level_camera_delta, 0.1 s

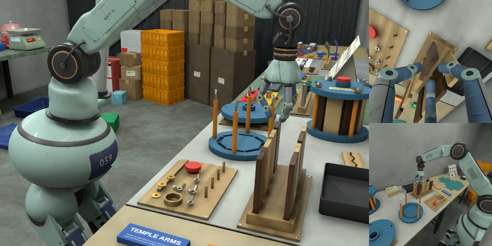R 257 317 967, -1 100 0, 92 1 -39, 33, tips 0 -25 147, 21 12 146, -21 12 147. Base. Camera 516, 0 33 94, 100 0 0

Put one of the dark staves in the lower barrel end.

R503511500500499499501i500500500m500500500 B500500500
